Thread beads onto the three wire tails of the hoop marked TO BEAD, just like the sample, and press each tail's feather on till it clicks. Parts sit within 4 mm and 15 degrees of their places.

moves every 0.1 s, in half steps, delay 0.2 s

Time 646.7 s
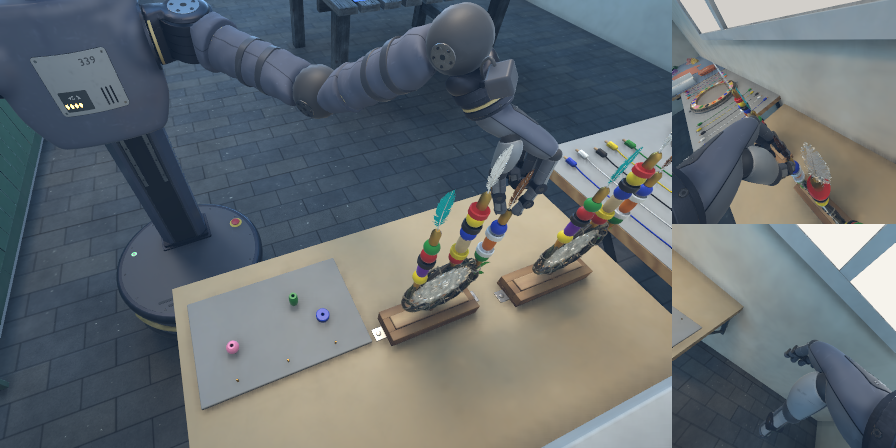C551 R371583292500600500541500409096t515488623i521606624m504606625r487607622l472604602e288569325 L561588329499594466400501507000t515463625i516442626m506456574r490460566l479461559e494587399

Lr500500497l501500497
L500502500t500491498i501508498m500500497r500500497
Lm500500497r500500497l501499498
Lm500500497r500500497l500499498
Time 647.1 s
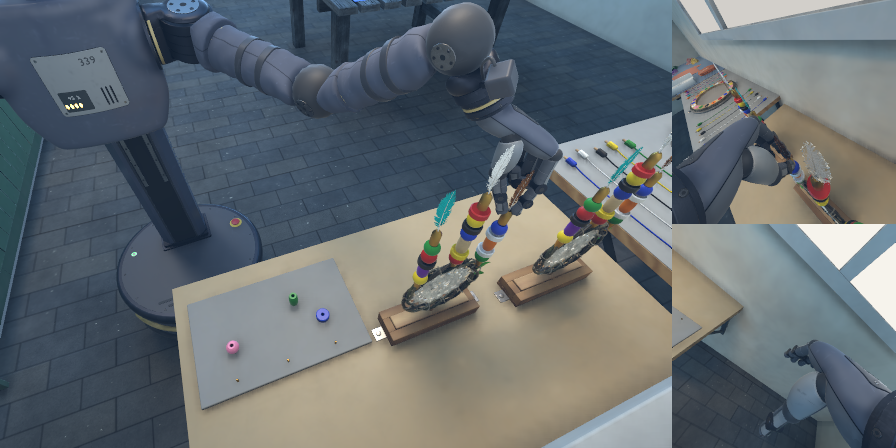C551 R371583292500600500541500409096t515488623i521606624m504606625r487607622l472604602e288569325 L561588329499594466400501507000t515462624i516443625m506456571r490460563l479461557e494587399

Lm500500497
L500506500
L500510498m500500497r500499498l500499498
L500514498
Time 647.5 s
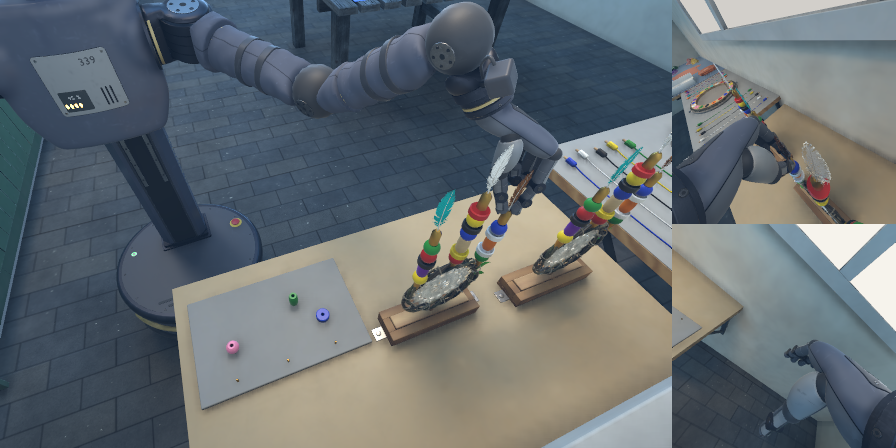C551 R371583292500600500541500409096t515488623i521606624m504606625r487607622l472604602e288569325 L561587329499594466400501507000t515461625i516444626m506456568r490460560l479460555e494587399

L500520498
L502522498
L502524496
L500526496
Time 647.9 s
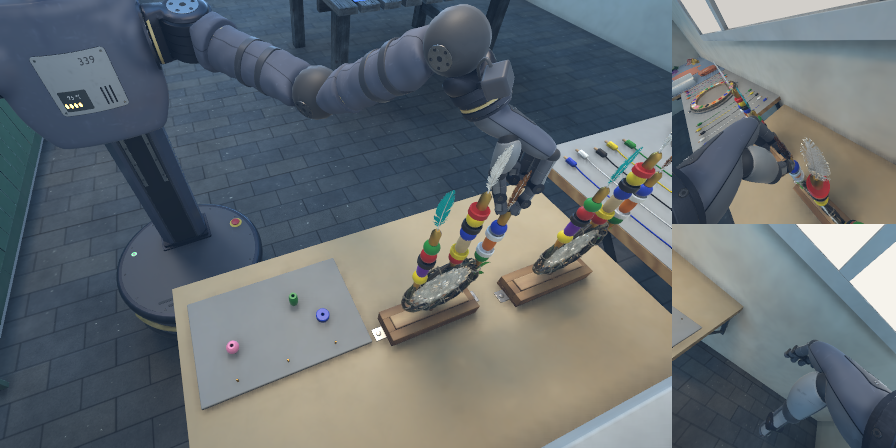C551 R371583293500600500541500409096t515488623i521606624m504606625r487607622l472604602e288569325 L561588329499594465400502507000t515461625i516443626m506456566r490459559l479459553e494588400

hold
hold
L502516496
L502508498
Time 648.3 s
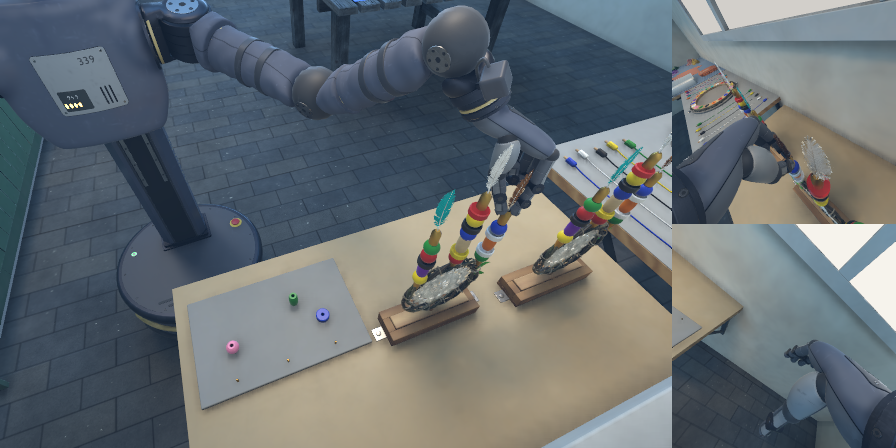C551 R371583293500600500541500409096t515488623i521606624m504606625r487607622l472604602e288569325 L561588329500593464400502507000t515461625i516443626m506456566r490459559l479459553e494589400

L502504498
L500500498
L500498498
L500498500t500495498i501506498
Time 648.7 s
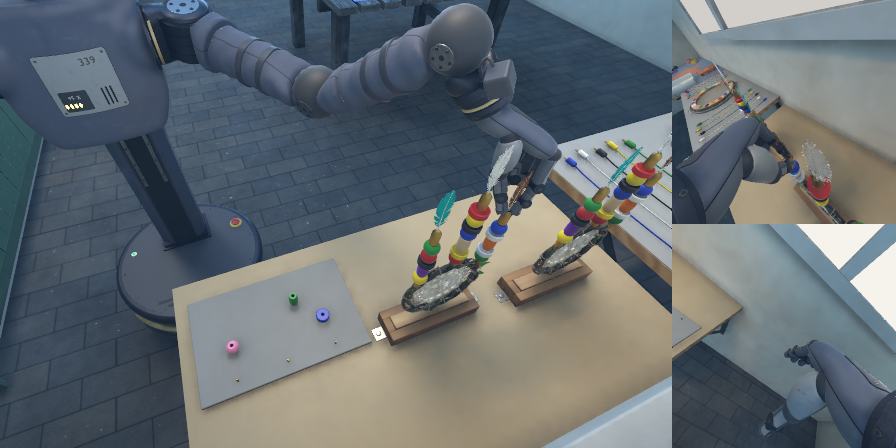C551 R371583292500600500541500409096t515488623i521606624m504606625r487607622l472604602e288569325 L561588329499594465400501507000t515461625i516443626m506456566r490459559l479459553e494588400

L500498500t500498499i500502499
L500498500t501501500i500499500
Lt501503500i500497500
Lt500504500i499496500
Lt500505500i499495500
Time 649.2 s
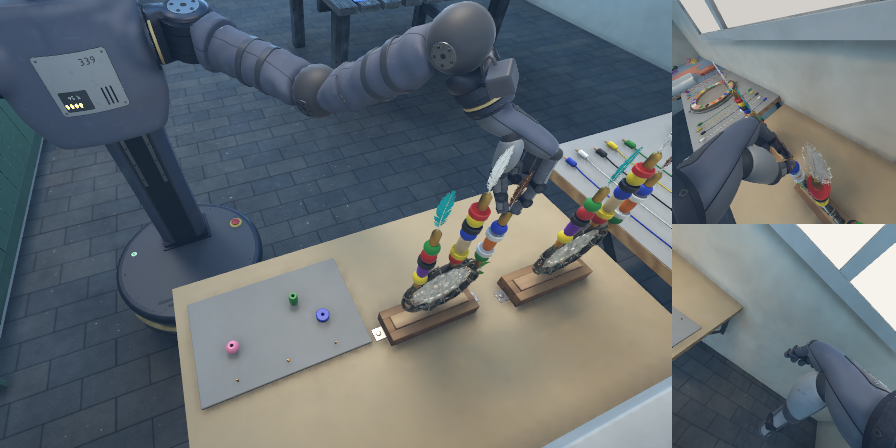C551 R371583292500600500541500409096t515488623i521606624m504606625r487607622l472604602e288569325 L561587329499594466400501507000t515461625i516443626m506456566r490459559l479459553e493587399

Lt500511500i499489500m500500502r500500502l500501502
Lt500510500i499491500m500499504r500500504l500501504
Li500495500m500500504
Lm500499504r499500503l500500503
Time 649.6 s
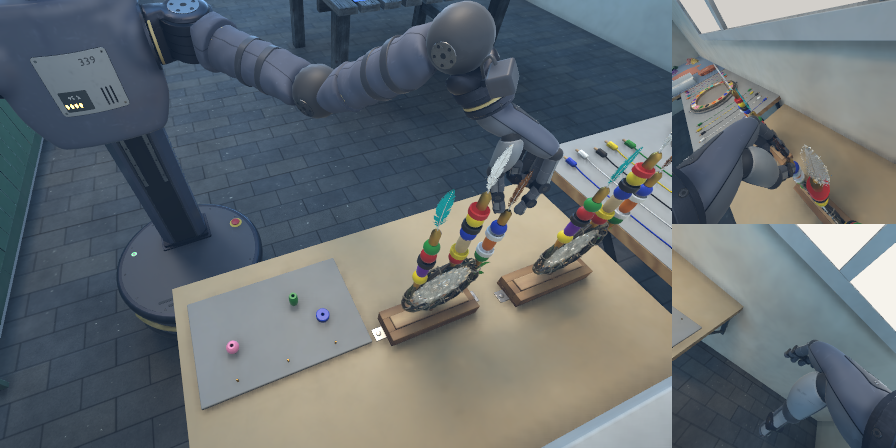C551 R371583292500600500541500409096t515488623i521606624m504606625r487607622l472604602e288569325 L561587329499594466400501507007t515468625i515437626m506456566r490459559l479459553e493587399

Lm500500502
Lm500500502r500500502l500500502
Lm500500502r500500502
hold
Lm500500502r500501501l501501501
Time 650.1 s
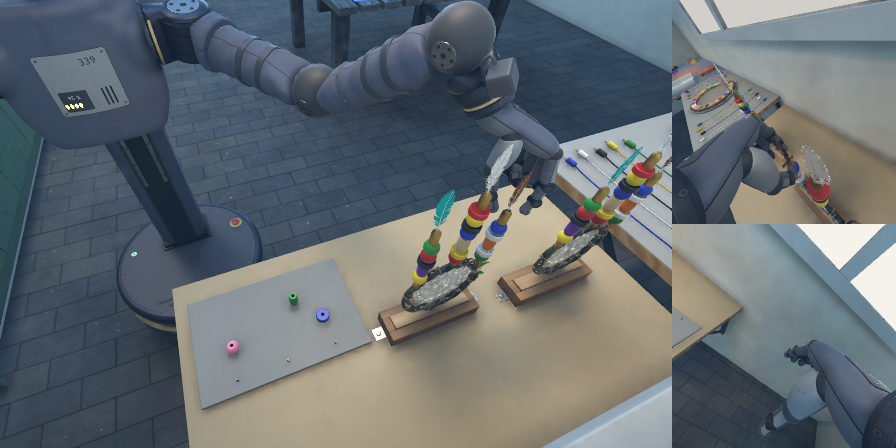C551 R371583292500600500541500409096t515488623i521606624m504606625r487607622l472604602e288569325 L561587329499594466400501507016t515475625i515431626m506456572r490459565l478460559e493587399

Lr500501501
L500500502m500501501
L499496514m500501501
L500490528
L498482546
L493474558
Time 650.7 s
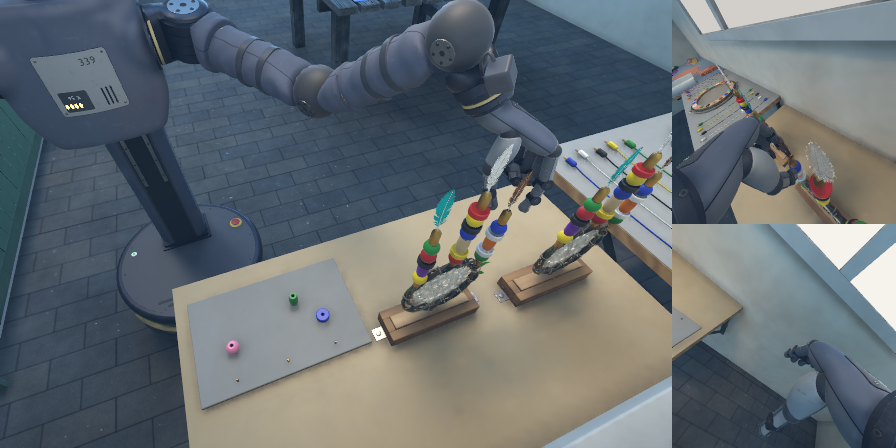C551 R371583292500600500541500409096t515488623i521606624m504606625r487607622l472604602e288569325 L561587331499594466400501507016t515475625i515432626m506457574r490460566l479461560e494587400

L487470563498502494500e522524546
L483474565499502486500
L479500564498502476500
L475526560496504470500t500503500i500497500
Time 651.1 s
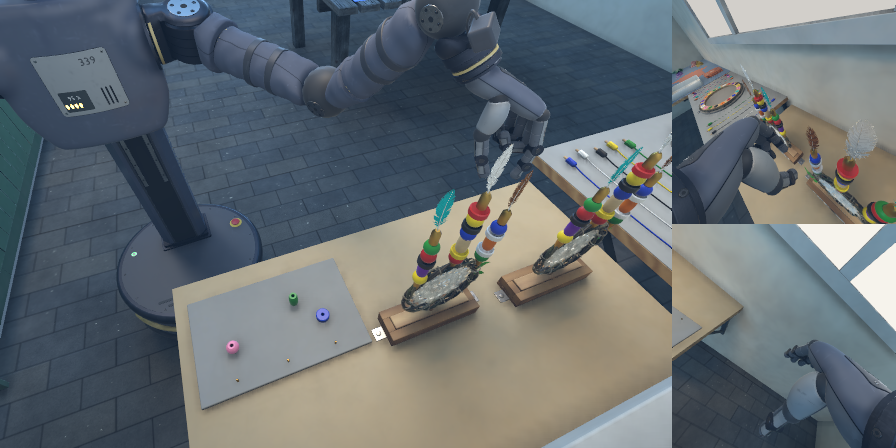C551 R371583292500600500541500409096t515488623i521606624m504606625r487607622l472604602e288569325 L559581343502594465400505507016t515475625i515432626m506457574r490460566l479461560e497592407

L472548552497504466500t500512500i500488500
L472558544497506466500
L473564534497506466500
L476566528497504466500
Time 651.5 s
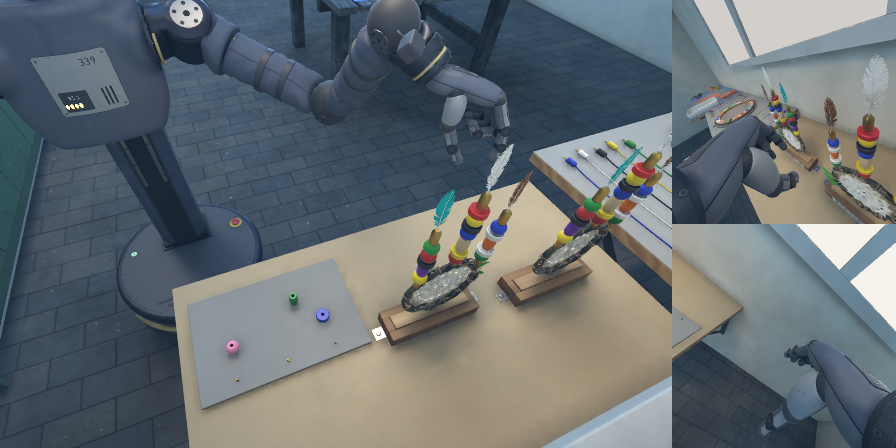C551 R371583292500600500541500409096t515488623i521606624m504606625r487607622l472604602e288569325 L554587355523590463404528509027t515482625i515424626m506457574r490460566l479461560e500608424

L481570512497504466500
L488568495497504466500
L500550474496504470500
L507528462498504476500
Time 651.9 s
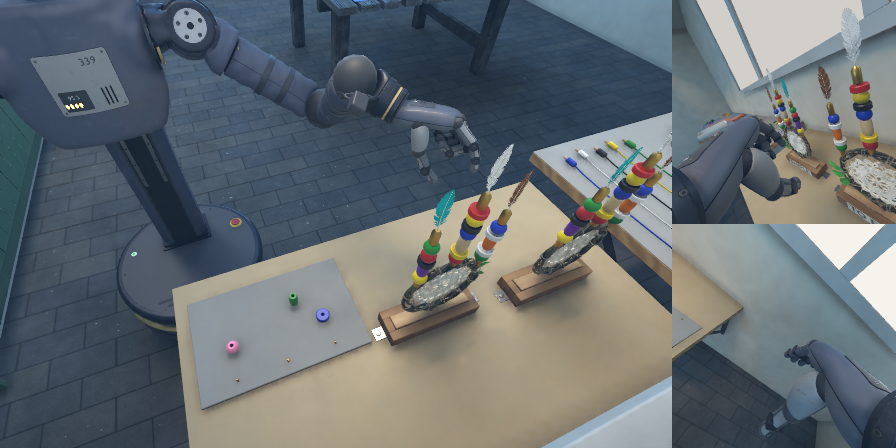C551 R371583293500600500541500409096t515488623i521606624m504606625r487607622l472604602e288569325 L551601359543580459415552511034t515487625i515420626m506457574r490460566l479461560e495623443

L508510473499502486500
L503502488498500494500
L500500498
L500500500
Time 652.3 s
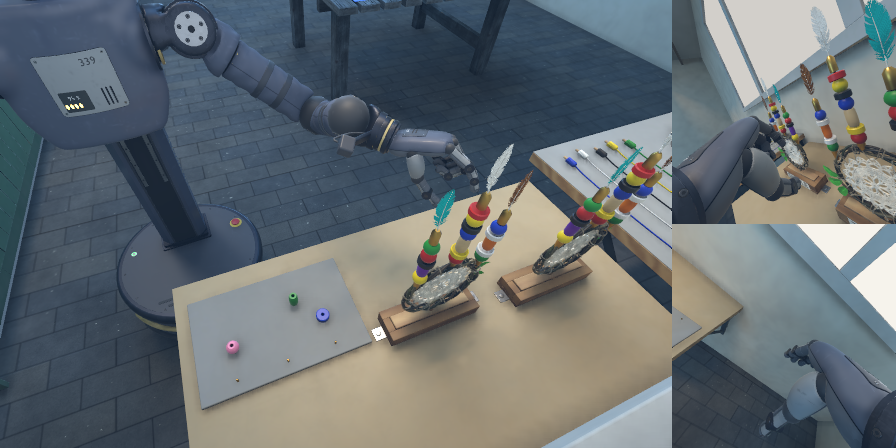C551 R371583292500600500541500409096t515488623i521606624m504606625r487607622l472604602e288569325 L552606353554573457424564512034t515487625i515420626m506457574r490460566l479461560e491629445

hold
hold
hold
hold
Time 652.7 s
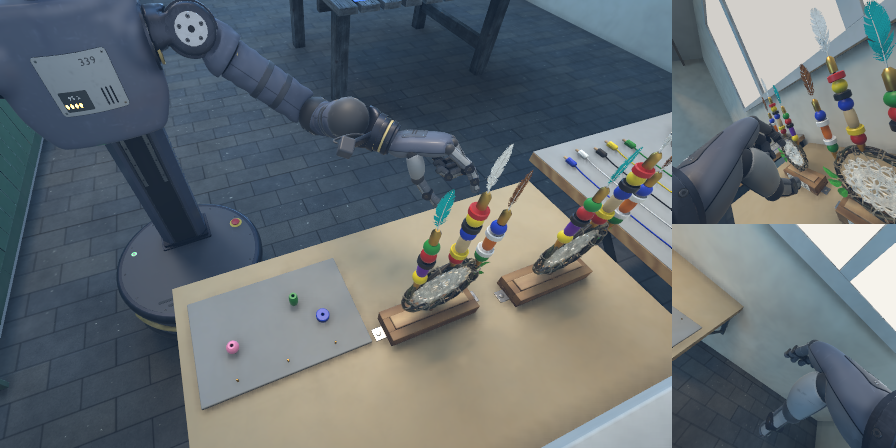C551 R371583292500600500541500409096t515488623i521606624m504606625r487607622l472604602e288569325 L552606353554572457424564512034t515487625i515420626m506457574r490460566l479461560e491630444

hold
hold
hold
hold
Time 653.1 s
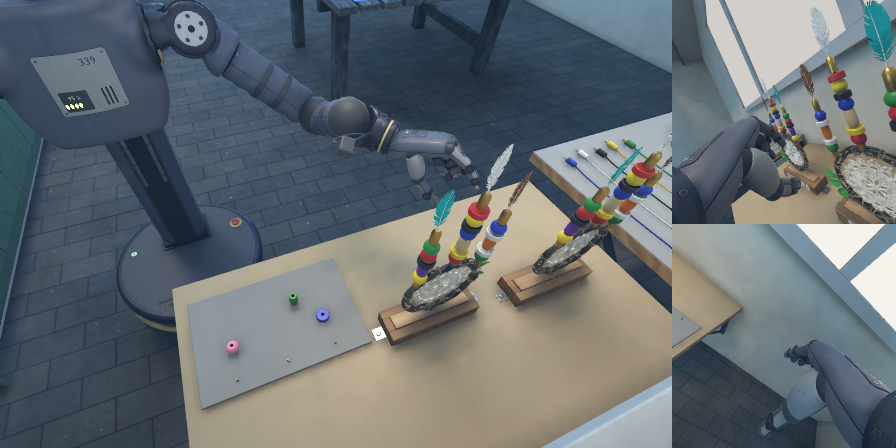C551 R371583292500600500541500409096t515488623i521606624m504606625r487607622l472604602e288569325 L552606353554572457424564511034t515487625i515420626m506457574r490460566l479461560e491630444

done
